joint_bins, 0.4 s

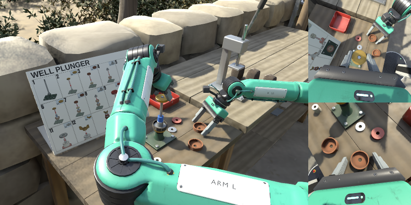R joints 70 23 -77 85 -100 60 -16, 665 33 16, 16 54 -83, 96 -28 0, 80. L joints 90 48 -79 86 108 -72 146, 697 214 203, 19 -54 -82, -94 -34 0, 46. Torso joints 581. Camera 87 671 654, 69 -48 -54, -54 -84 5

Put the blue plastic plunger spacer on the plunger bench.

138 126 132 131 133 137 134 187 142 134 130 124 138 113 125 79 128
